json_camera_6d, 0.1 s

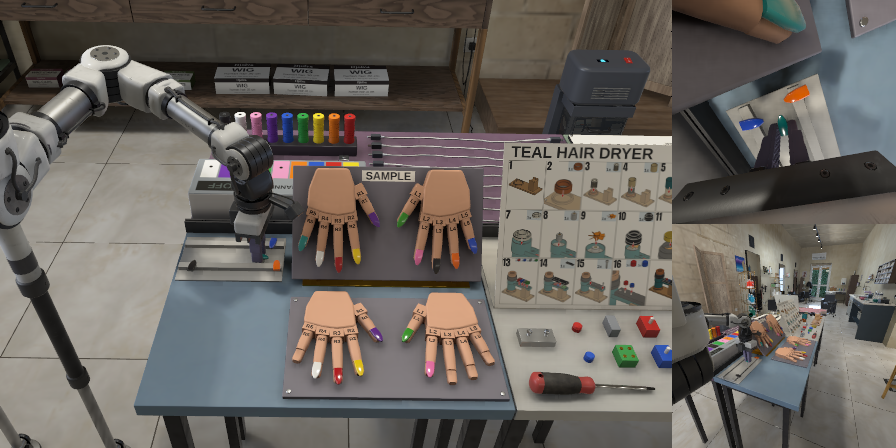R -153 57 1159, -1 77 64, -16 63 -76, 12. Base. Camera 1665, 2 -77 -64
{"arm": {"position": [-0.153, 0.057, 1.159], "rotation": [0.988, 0.111, -0.111, -0.156, 0.629, -0.761], "gripper": 0.012}, "base": [0.000, 0.000, 0.000]}

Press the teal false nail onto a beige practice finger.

{"arm": {"position": [-0.151, 0.044, 1.141], "rotation": [0.983, 0.127, -0.131, -0.182, 0.626, -0.758], "gripper": 0.000}, "base": [0.000, 0.000, 0.000]}
